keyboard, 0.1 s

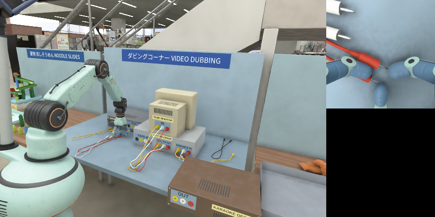R -286 618 1305, 0 100 -1, 67 1 74, 25, tips 0 -21 132, 18 10 132, -18 10 133. Base. Camera 622, 1 29 96, 100 -4 0

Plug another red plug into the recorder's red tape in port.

> d3 s3 x1
